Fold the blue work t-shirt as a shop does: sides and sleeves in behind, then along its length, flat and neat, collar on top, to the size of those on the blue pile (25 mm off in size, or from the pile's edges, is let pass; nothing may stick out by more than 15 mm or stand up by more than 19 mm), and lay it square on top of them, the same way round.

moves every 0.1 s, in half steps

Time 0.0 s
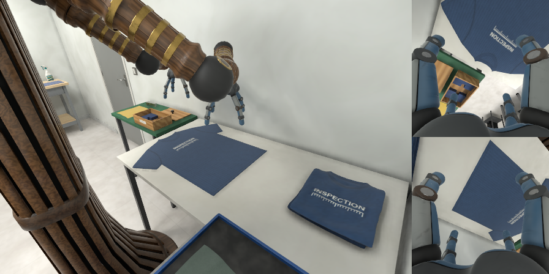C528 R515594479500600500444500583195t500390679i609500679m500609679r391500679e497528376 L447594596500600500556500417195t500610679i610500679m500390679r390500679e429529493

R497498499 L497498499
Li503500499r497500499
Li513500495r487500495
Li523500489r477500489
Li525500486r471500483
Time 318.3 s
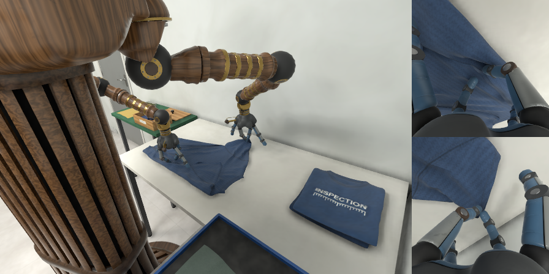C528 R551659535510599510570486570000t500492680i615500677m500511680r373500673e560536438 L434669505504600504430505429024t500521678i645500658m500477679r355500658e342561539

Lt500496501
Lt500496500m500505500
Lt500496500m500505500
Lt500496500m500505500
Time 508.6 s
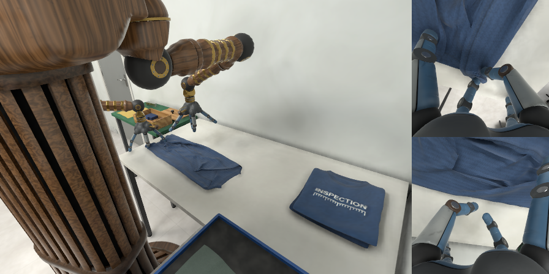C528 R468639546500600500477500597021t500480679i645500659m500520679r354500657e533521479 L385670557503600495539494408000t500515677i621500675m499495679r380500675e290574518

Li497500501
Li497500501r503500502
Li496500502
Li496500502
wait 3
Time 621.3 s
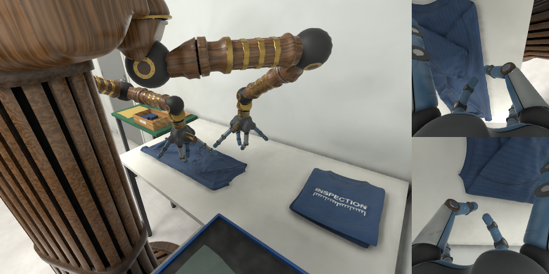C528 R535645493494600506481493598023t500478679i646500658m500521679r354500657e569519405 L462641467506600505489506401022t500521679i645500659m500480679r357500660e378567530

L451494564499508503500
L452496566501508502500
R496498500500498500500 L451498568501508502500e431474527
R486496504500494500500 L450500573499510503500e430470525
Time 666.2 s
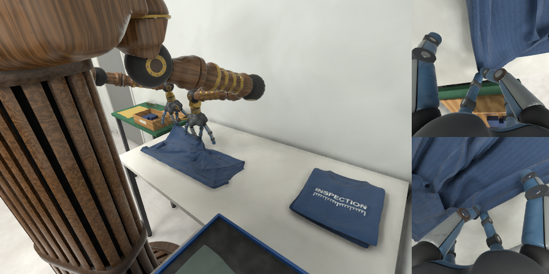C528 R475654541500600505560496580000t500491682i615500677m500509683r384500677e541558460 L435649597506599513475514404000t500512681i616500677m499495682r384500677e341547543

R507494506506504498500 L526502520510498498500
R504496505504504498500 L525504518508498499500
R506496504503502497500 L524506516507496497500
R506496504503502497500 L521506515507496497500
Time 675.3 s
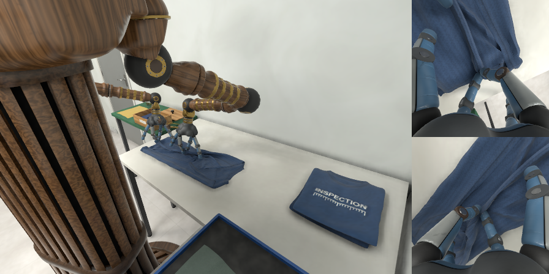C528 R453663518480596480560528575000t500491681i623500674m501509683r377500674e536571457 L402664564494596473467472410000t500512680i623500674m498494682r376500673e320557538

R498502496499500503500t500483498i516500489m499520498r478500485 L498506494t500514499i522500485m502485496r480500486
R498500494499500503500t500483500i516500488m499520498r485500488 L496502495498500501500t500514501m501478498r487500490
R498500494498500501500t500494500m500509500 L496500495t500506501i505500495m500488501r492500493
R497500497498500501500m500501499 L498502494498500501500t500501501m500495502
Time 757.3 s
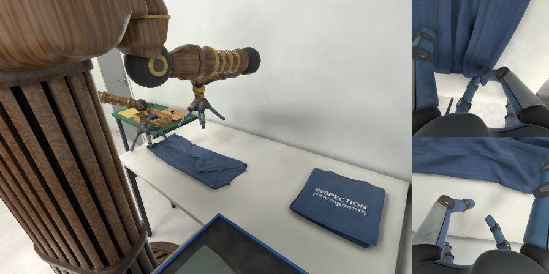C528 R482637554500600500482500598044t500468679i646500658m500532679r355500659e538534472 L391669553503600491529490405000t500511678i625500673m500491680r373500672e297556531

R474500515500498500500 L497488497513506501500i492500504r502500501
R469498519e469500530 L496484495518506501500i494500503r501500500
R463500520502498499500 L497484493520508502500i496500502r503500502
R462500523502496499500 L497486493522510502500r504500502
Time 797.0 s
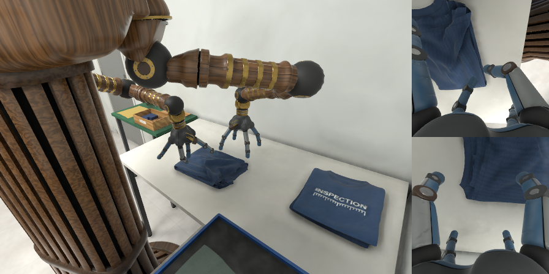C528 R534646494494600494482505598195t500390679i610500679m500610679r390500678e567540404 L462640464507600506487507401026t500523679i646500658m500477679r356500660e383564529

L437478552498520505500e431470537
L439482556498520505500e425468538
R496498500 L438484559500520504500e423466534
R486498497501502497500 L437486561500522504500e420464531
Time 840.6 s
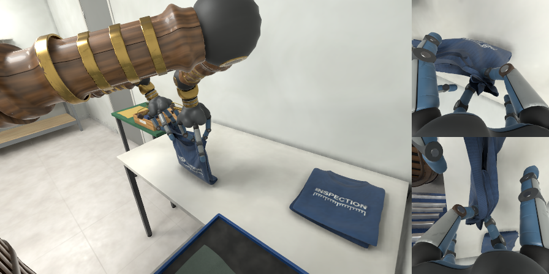C528 R482606444507598517599491512001t500490679i624500674m503511680r384500677e503501338 L451606476542590486410541488004t500513674i615500677m499489673r385500677e320558507

R504466505500502494500e493476514 L505466507498502496500
R504466505500500494500e493478514 L504466505498504494500
R502468504500500496500e494484511 L502468504498504494500
R502468504500502496500 L503468503
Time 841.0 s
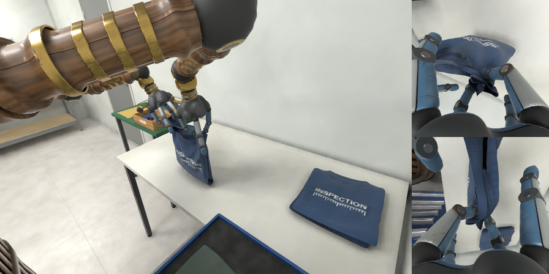C528 R483600446511598516599487511001t500490679i624500674m503511680r384500677e502495339 L452600477544588484410543490004t500513674i615500677m499489673r385500677e320555508

R501470502500502494500 L503470503498502496500
R501472502 L503474501500502496500
R501474502500500496500 L501476502500502496500
R500478500 L500478500498502496500
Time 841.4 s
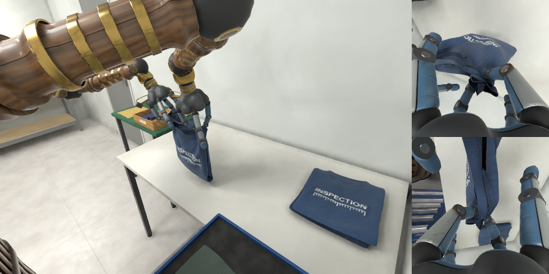C528 R484593447515598516598484510001t500490679i624500674m503511680r384500677e501491339 L453594478547587483412546491004t500513674i615500677m499489673r385500677e320554509

R499484498499502498500 L498482501e502488504
R499490498499502498500 L497490499e503490503
hold
hold
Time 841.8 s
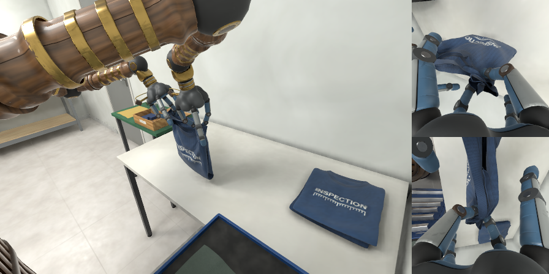C528 R484591447516597516598483510001t500490679i624500674m503511680r384500677e500490340 L453591478547586482412546491004t500513674i615500677m499489673r385500677e320552509

hold
hold
hold
hold
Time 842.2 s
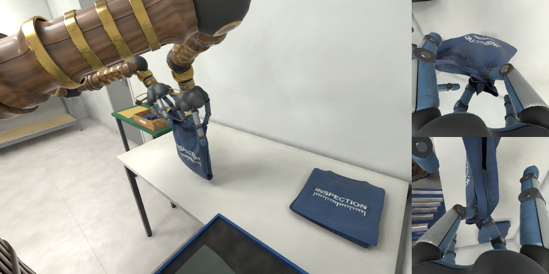C528 R484591447516597516598483510001t500490679i624500674m503511680r384500677e500490340 L453592478547586482412546491004t500513674i615500677m498489673r385500677e320552509

hold
hold
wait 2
B502500499
B506501496
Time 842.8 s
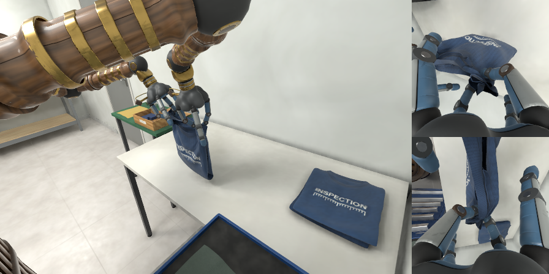C528 R484591447516597516598483510001t500490679i624500674m503511680r384500677e500490340 L453592478547586482412546491004t500513674i615500677m498489673r385500677e320552509

B512501492
B517501488
B522502485
B526502482
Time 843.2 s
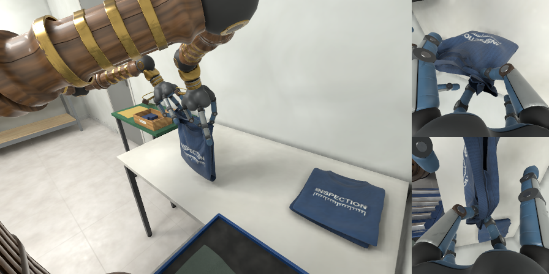C528 R492591447516597515598483506001t500490679i624500674m503511680r384500677e505490340 L463592480547586481412546494004t500513674i615500677m498489673r385500677e330552515

B531502479
B534503477
B537503475
B539503473
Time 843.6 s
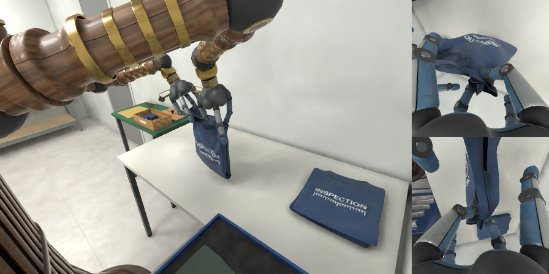C528 R509591447517597514598483499001t500490679i624500674m503511680r384500677e513490339 L481592482545586477411546500004t500513674i615500677m498489673r385500677e352552526

B541503472
B543503471
B543503471
B543503471
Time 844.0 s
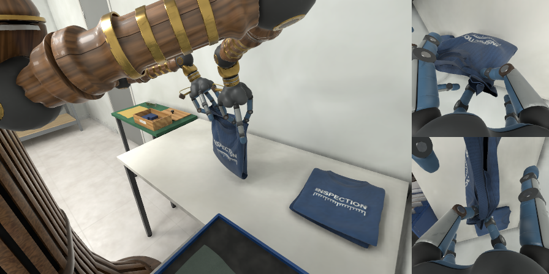C528 R529591446518597512598483491001t500490679i624500674m504511680r384500677e524490338 L505592483543586474412546508004t500513674i615500677m498489673r385500677e380552538

B542502471
B541502472
B538503474
B535503476
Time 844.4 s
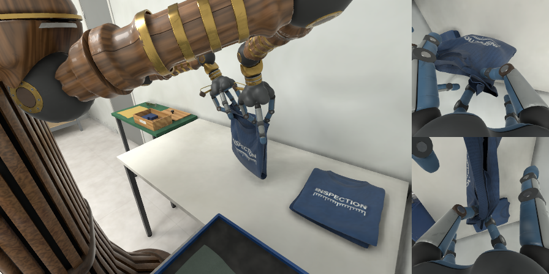C528 R549591442519598511597483482001t500490679i624500674m504511680r384500677e535490335 L528592481540586470413546515004t500513674i615500677m498489673r385500677e408552548

B532502478
Lt500486491 B528502480
B524502483
B519502487
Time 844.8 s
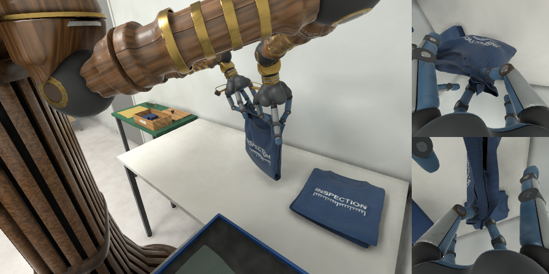C528 R563591439520598510596483477001t500490679i624500674m504511680r384500677e542489332 L544592479539586468414546521004t500512674i615500677m498489673r385500677e428552552

B515501491
B509501494
hold
hold
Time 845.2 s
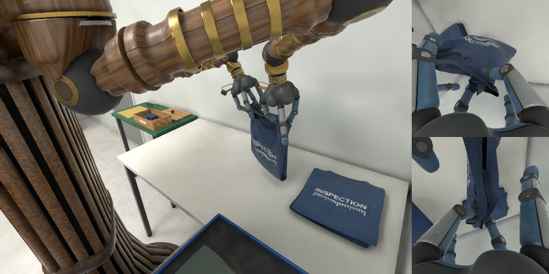C528 R568591438520598509595483475001t500490679i624500674m504511680r384500677e545489332 L550592478538586467414546522004t500512674i615500677m498489673r385500677e435552554

hold
hold
hold
hold
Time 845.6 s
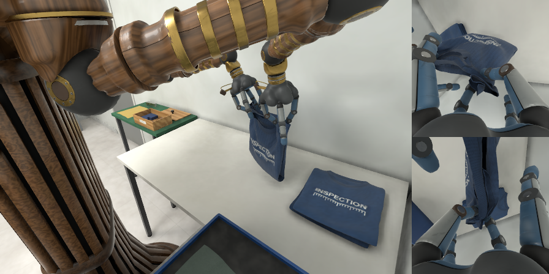C528 R567591438520597509595482475001t500490679i624500674m504511680r384500677e545490332 L549591478538586467414546522004t500512674i615500677m498489673r385500677e435552554

hold
hold
hold
hold
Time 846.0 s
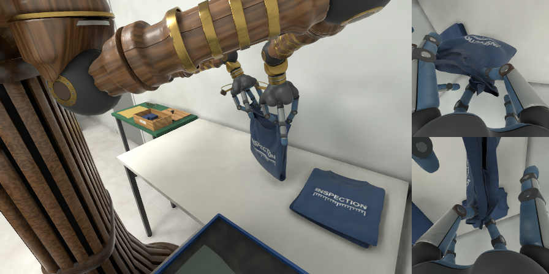C528 R567591438520597509595483475001t500490679i624500674m504511680r384500677e545490332 L549592478538586467414546522004t500512674i615500677m498489673r385500677e435552554

hold
hold
hold
hold
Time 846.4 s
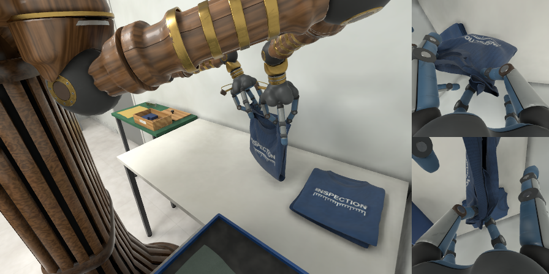C528 R567591438520597509595483475001t500490679i624500674m504511680r384500677e545490332 L549592478538586467414546522004t500512674i615500677m498489673r385500677e435552554

hold
hold
hold
hold
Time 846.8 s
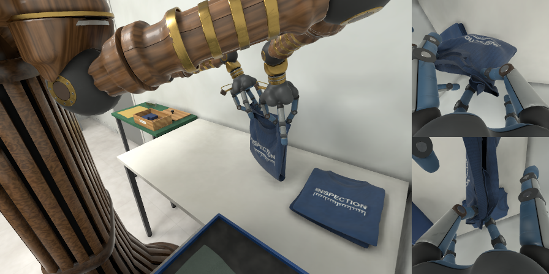C528 R567591438520597509595483475001t500490679i624500674m504511680r384500677e545490332 L549592478538586467414546522004t500512674i615500677m498489673r385500677e435552554

hold
hold
hold
hold
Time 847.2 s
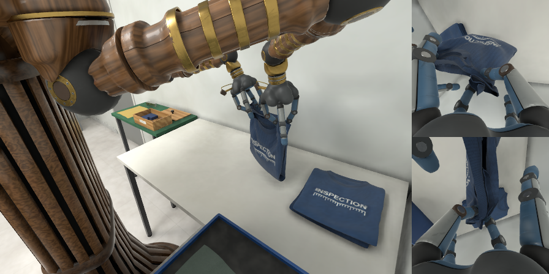C528 R567591438520597509595483475001t500490679i624500674m504511680r384500677e545490332 L549592478538586467414546522004t500512674i615500677m498489673r385500677e435552554

hold
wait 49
R502496490 L500496489
R509492479500498500500 L504494479
R513492473 L509492470500498500500
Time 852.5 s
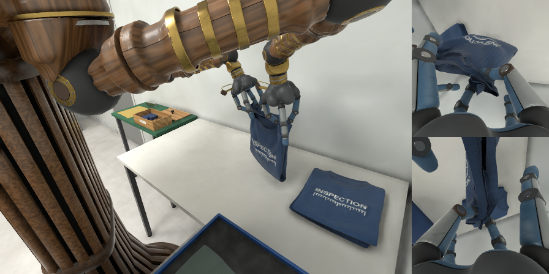C528 R568591436520597509595483475001t500490679i624500674m504511680r384500677e544489330 L550591476538586467414546522004t500512674i615500677m498489673r385500677e436552553

R516492470500498500500 L510492468
R516490465500498500500e494498476 L511492465500498500500
R517490463500498500500e493496473 L510492461500496500500
R519490462500498500500e493500468 L510490457
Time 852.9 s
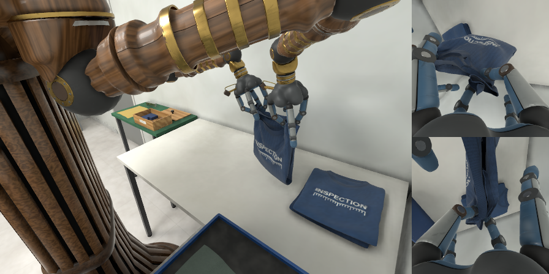C528 R572589430520598510596483477001t500490679i624500674m504511680r384500677e542488323 L553590470538587467414546521004t500512674i615500677m498489673r385500677e442551550

R520488459500496500500e493504468 L511490454501498497500
R522488454e491500467 L513490453501496497500
R521488452500498500500 L513490449499496498500
R521488452500496500500 L514488444500496500500e543490473
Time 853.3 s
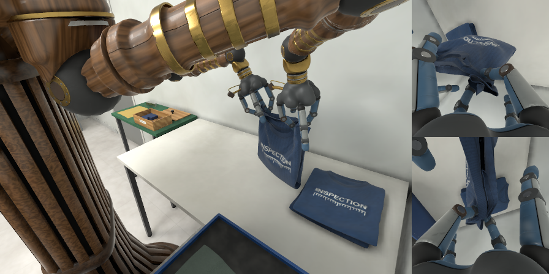C528 R577587419519598510596483479001t500490679i624500674m504511680r384500677e540487314 L556588458540586469413547518004t500512674i615500677m498489673r385500677e450550545

R522490450 L514490444500496500500e544488471
R523490447499496498500 L513490443499496498500e542492470
R523488445 L510490442499496498500e541494468
R521488446500496500500 L509490438500496500500e545494462
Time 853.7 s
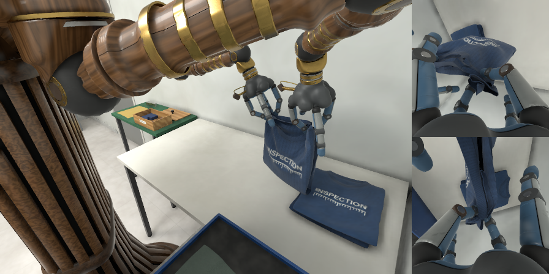C528 R583585407520597511597482482001t500490679i624500674m504511680r384500677e536487304 L560587445541586470413546515004t500512674i615500677m498489673r385500677e459547539

R521490446500496500500 L511492437499496498500e544494460
R522490443498496501500 L511492437499496498500
R522490443 L511492437499496498500
R520492444500496500500e483506466 L511492437500496500500
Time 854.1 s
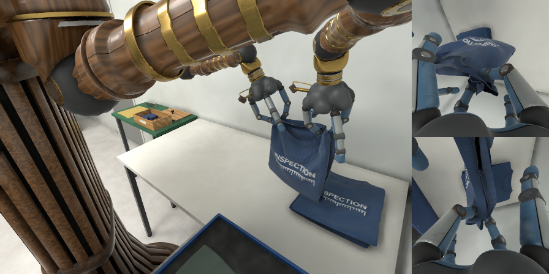C528 R588583394519598511597483485001t500490679i624500674m504511680r384500677e531488295 L563585431542586471412546512004t500512674i615500677m498489673r385500677e468546530

R517492443e482504466 L507494434500494500500
R517490443499496498500e483506470 L507494434499494498500
R517490443e483508470 L505494435499496498500
R515492444500496500500e484510472 L503494436499496498500
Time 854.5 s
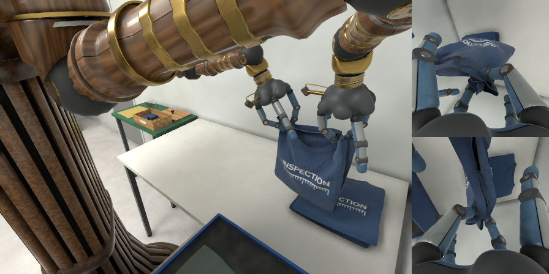C528 R593582382519598512598483488001t500490679i624500674m504511680r384500677e526488287 L565584416542586473412546509004t500512674i615500677m498489673r385500677e477544520

R514492444500496500500e482506473 L503494436499496498500
R514492446 L504496438500496500500
R513492447499498498500 L502494438500496500500
R511494448500496500500 L501494441499494498500e529492449
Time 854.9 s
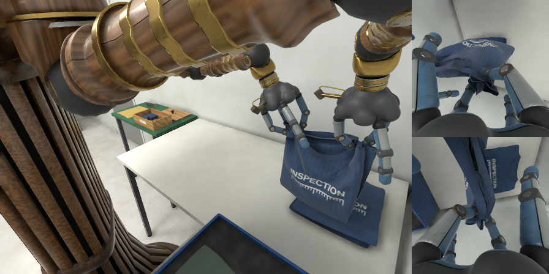C528 R596581369519597512598483491001t500490679i624500674m504511680r384500677e521489279 L567584402543587474411546506004t500512674i615500677m498489673r385500677e484543508

R510494450498496501500 L499494442e527490450
R509494453 L498496444501496497500e525490451
R507494456499498498500 L498498449499496498500e521496452
R506494458 L497496451500496500500e519496453
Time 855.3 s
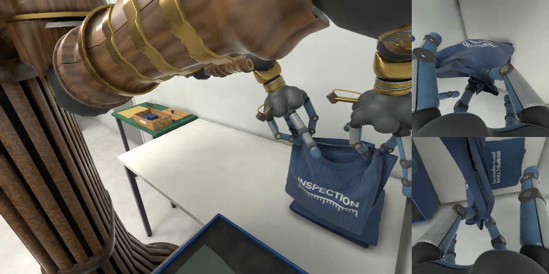C528 R599580358518598512598483493001t500490679i624500674m504511680r384500677e516490274 L567584389545586476411546503004t500512674i615500677m498489673r385500677e489541498

R505496461500498500500 L499496455e516498456
R505496465500496500500 L497496458499498498500e515496459
R502496469 L497496462499496498500
R502496473 L497496467
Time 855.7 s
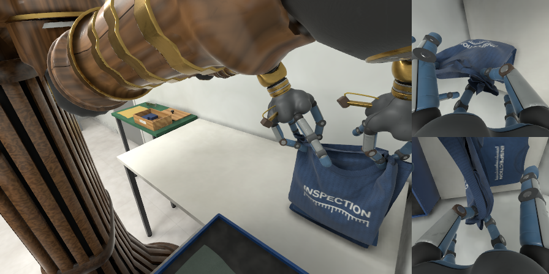C528 R600580350518598513598483495001t500490679i624500674m504511680r384500677e513491270 L567583380545586478411546500004t500512674i615500677m498489673r385500677e493539489

R502494478 L496496474
R499496487 L496496486
hold
hold
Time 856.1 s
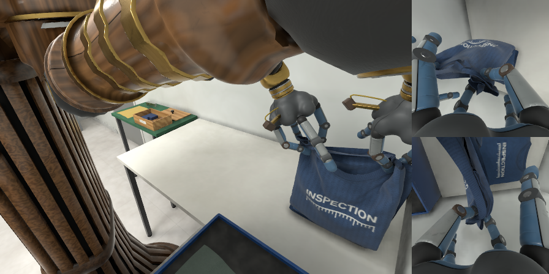C528 R601580347518598513598483495001t500490679i624500674m504511680r384500677e511492269 L567583376545586478411546500004t500512674i615500677m498489673r385500677e494539486

R497496503500498500500
hold
hold
L496498500500498500500
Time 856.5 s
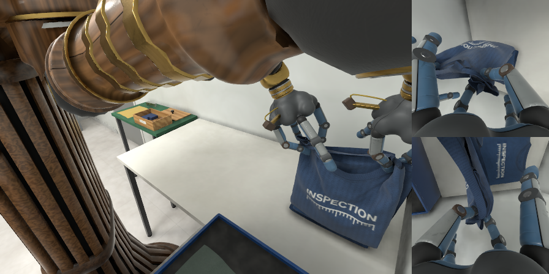C528 R601580347517598513598483496001t500490679i624500674m504511680r384500677e511492269 L567583376545586478411547500004t500512674i615500677m498489673r385500677e494539486

hold
R496496502
hold
R495496504
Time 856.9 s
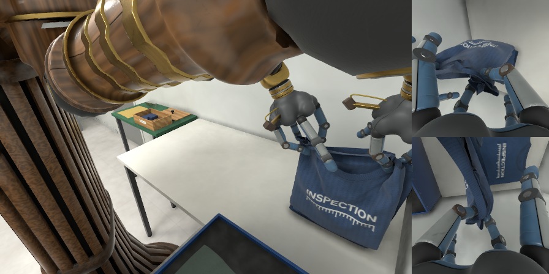C528 R601580347517598513598483496001t500490679i624500674m504511680r384500677e511492269 L567583376545586478411546499004t500512674i615500677m498489673r385500677e494539486

hold
R496496502
hold
hold
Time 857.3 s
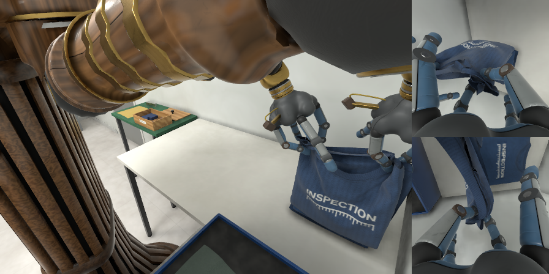C528 R601580347517598513598483496001t500490679i624500674m504511680r384500677e512492269 L567583376545586478411546499004t500512674i615500677m498489673r385500677e494539486

hold
hold
R496502502 L496502502
R496514502e507516506 L496514502e501516497
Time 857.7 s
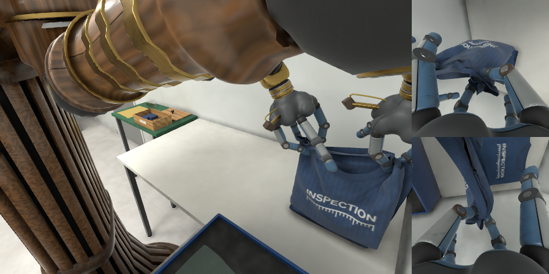C528 R601580347518598513598483496001t500490679i624500674m504511680r384500677e512492269 L567583376545586478411546499004t500512674i615500677m498489673r385500677e494540486

R496530502e507532506 L496530502e501532497
R498542501e506548504 L496544502e501544497
R498548501e508552503 L498548501e499548498
R497542499e506548504 L498542501e500546496
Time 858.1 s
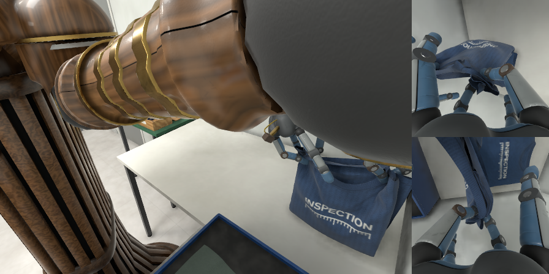C528 R601589347517598513598483496001t500490679i624500674m504511680r384500677e512500269 L567593376545586478411546499004t500512674i615500677m498489673r385500677e493548486

R496538500e506548504 L496538502e501544497
R496540502e506550504 L494540500e501544497
R496540502e506552504 L496540502e500544496
R496536502e506548504 L496536502e500542496
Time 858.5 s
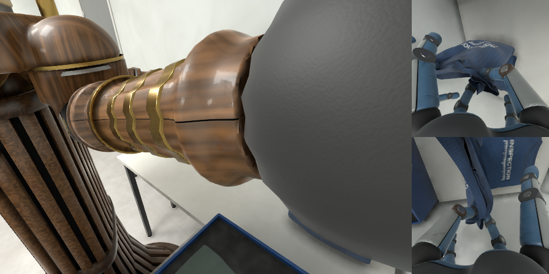C528 R601598347517598513598483496001t500490679i624500674m504511680r384500677e512510269 L567601376545586478411546499004t500512674i615500677m498489673r385500677e493558486

R496526502e504540505 L496526502e503534497
L496510502
hold
L496496500
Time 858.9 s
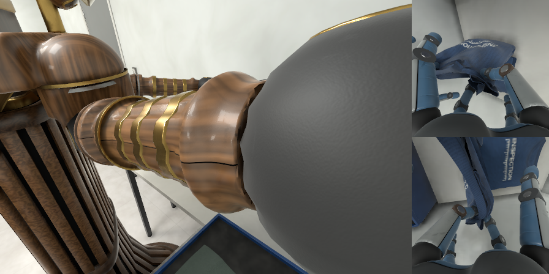C528 R601602347518598513598483496001t500490679i624500674m504511680r384500677e511514269 L568606376545586478411546499004t500512674i615500677m498489673r385500677e494562486

hold
R498500501
hold
R499498503 L497498503
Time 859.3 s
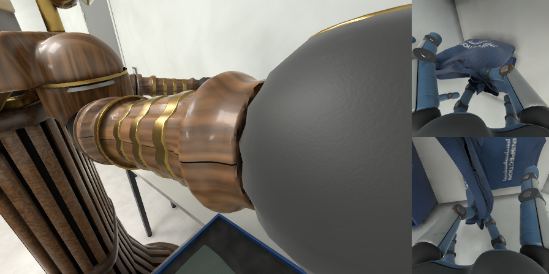C528 R601603347517598513598483496001t500490679i624500674m504511680r384500677e512514269 L567606376545586478411546499004t500512674i615500677m498489673r385500677e494562486

R501496508 L501498508
R505496513 L505498513
R510498518499500498500 L510498518499500498500
R514500518 L513498521
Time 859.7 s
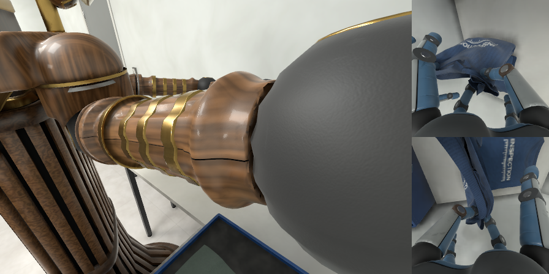C528 R602602349518598513598483496001t500490679i624500674m504511680r384500677e514514271 L569606378545586478411546499004t500512674i615500677m498489673r385500677e493562487

R516498522 L514500522
R516498524499500498500 L516500524499500498500
R517500525500500496500 L517500525
R518502527e526510526 L518500527501500497500
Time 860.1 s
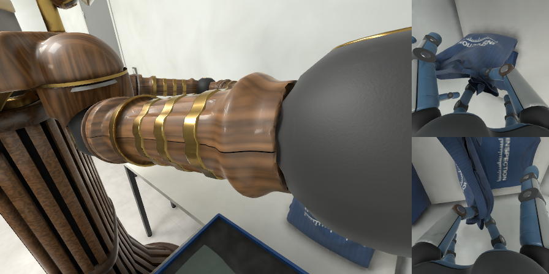C528 R607603355519597513598481496001t500490679i624500674m504511680r384500677e518516275 L574607383546586477412547499004t500512674i615500677m498489673r385500677e492563490

R518502527e527508528 L518500527500500496500
R520502528498498496500e528510530 L519502529
R520502528e528512530 L519504531
R521502530500500496500e528516530 L520504528499500498500
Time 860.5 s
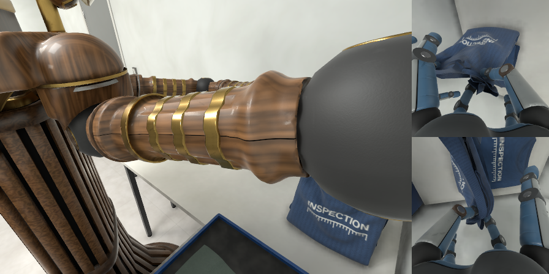C528 R612604361520597513598480497001t500490679i624500674m504511680r384500677e523517281 L579608389548585478413549499004t500512674i615500677m498489673r385500677e491564493

R522502528e524514527 L520502528498500496500
R520506528500500496500e525514529 L519504529500500496500
R520504528500500496500e522514528 L519504529500500496500
R519506529500498496500e523516529 L518506527500500496500
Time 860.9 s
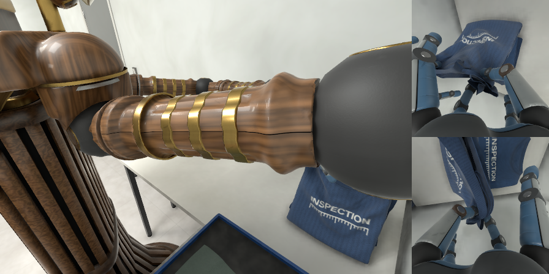C528 R617606366522597513598478497001t500490679i624500674m504511680r384500677e527519286 L583609394549584477414550499004t500512674i615500677m498489673r385500677e490565496

R518510527500498496500e522518528 L519508529
R517512525500500496500e522518528 L518512527500498496500
R516516524500500496500 L517514525
R517518525500500496500 L516516524500500496500
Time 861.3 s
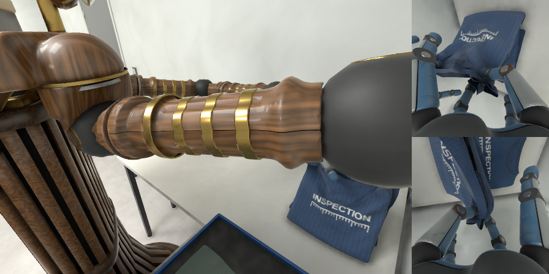C528 R622608371524596513597476497001t500490679i624500674m504511680r384500677e531521291 L588612400551583478415553499004t500512674i615500677m498489673r385500677e489567498

R516518524500500496500 L516518522e494508507
R514518522500500496500 L513520521500502496500e497508503
R510518520500500496500 L511518521500500496500e495510504
R510518518500498496500 L510518518500500496500
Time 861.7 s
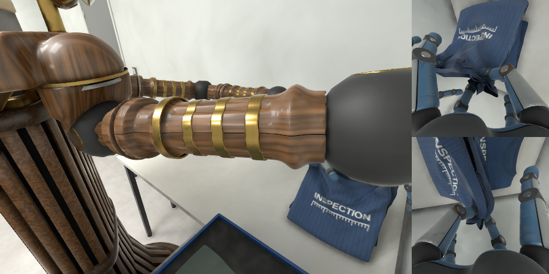C528 R627614377527595513596473497001t500490679i624500674m504511680r384500677e535525295 L593617405554581478416555499004t500512674i615500677m498489674r385500677e487568500

R511516515500498496500 L509516516
R508514514500500496500 L508514514501500497500
R505512513 L507512512500500496500
R504510509 L504508509
